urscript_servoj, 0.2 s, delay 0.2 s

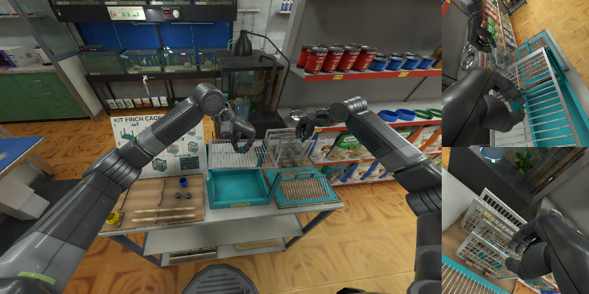R joints 56 59 -42 85 64 -69 12, 558 -416 203, 0 -1 -100, 100 8 0, 14, tips 15 32 124, 21 61 125, 4 61 125, -12 62 122, -28 64 109. L joints 73 6 -58 86 75 -81 -9, 445 -114 263, 0 0 -100, -18 98 0, 6, tips 14 -35 124, 24 -54 125, 7 -57 126, -10 -42 57, -22 -41 52. Torso joints 381. Base. Head -5 43. Camera 76 -10 629, 73 -6 -68, -9 -100 0
servoj([0.9811, 1.0377, -0.7368, 1.4832, 1.1126, -1.2091, 0.2013]) # right
rq_move(218) # right
set_thumb([0.015, 0.032, 0.124]) # right
set_index([0.021, 0.061, 0.125]) # right
set_middle([0.004, 0.061, 0.125]) # right
set_ring([-0.012, 0.062, 0.122]) # right
set_little([-0.028, 0.064, 0.109]) # right
servoj([1.2773, 0.1105, -1.0152, 1.5025, 1.3019, -1.4063, -0.1537]) # left
rq_move(239) # left
set_thumb([0.014, -0.035, 0.124]) # left
set_index([0.024, -0.054, 0.125]) # left
set_middle([0.007, -0.057, 0.126]) # left
set_ring([-0.010, -0.042, 0.057]) # left
set_little([-0.022, -0.041, 0.052]) # left
set_torso([0.381])
set_base([0.000, 0.000, 0.0000])
set_head([-0.0861, 0.7509])

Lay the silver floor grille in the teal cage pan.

servoj([0.9789, 1.0404, -0.7361, 1.4860, 1.1137, -1.2084, 0.2019]) # right
set_middle([0.004, 0.061, 0.126]) # right
set_little([-0.028, 0.063, 0.109]) # right
servoj([1.2450, 0.1286, -1.0222, 1.5456, 1.2641, -1.3711, -0.1248]) # left
rq_move(255) # left
set_thumb([0.015, -0.042, 0.123]) # left
set_index([0.023, -0.051, 0.124]) # left
set_middle([0.007, -0.054, 0.124]) # left
set_ring([-0.010, -0.042, 0.058]) # left
set_little([-0.021, -0.041, 0.052]) # left
set_base([0.000, 0.000, -0.0001])
set_head([-0.0854, 0.7491])
